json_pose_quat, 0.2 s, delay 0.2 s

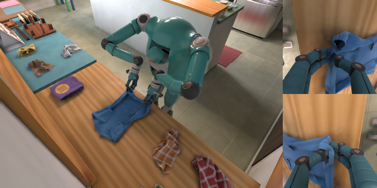R 333 -84 823, 43 3 -90, -90 0 -43, 0, tips 0 -5 142, 12 6 145, -12 6 145. L 333 108 821, 43 -2 -90, 90 -1 43, 0, tips 0 6 142, 12 -8 145, -12 -7 145. Base. Camera 885 624 1761, -46 -48 -74, -72 69 0
{"right": {"position": [0.333, -0.084, 0.823], "rotation": [0.164, -0.691, 0.689, -0.146], "gripper": 0.000, "thumb": [0.000, -0.005, 0.142], "index": [0.012, 0.006, 0.145], "middle": [-0.012, 0.006, 0.145]}, "left": {"position": [0.333, 0.108, 0.821], "rotation": [0.161, 0.694, 0.686, 0.147], "gripper": 0.000, "thumb": [0.000, 0.006, 0.142], "index": [0.012, -0.008, 0.145], "middle": [-0.012, -0.007, 0.145]}, "base": [0.000, 0.000, 0.000]}

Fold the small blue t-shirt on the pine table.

{"right": {"position": [0.327, -0.085, 0.821], "rotation": [0.136, -0.697, 0.694, -0.121], "gripper": 0.021, "thumb": [0.000, -0.021, 0.146], "index": [0.012, 0.019, 0.147], "middle": [-0.012, 0.020, 0.147]}, "left": {"position": [0.330, 0.109, 0.820], "rotation": [0.135, 0.699, 0.691, 0.122], "gripper": 0.022, "thumb": [0.000, 0.022, 0.146], "index": [0.012, -0.021, 0.147], "middle": [-0.012, -0.020, 0.147]}}
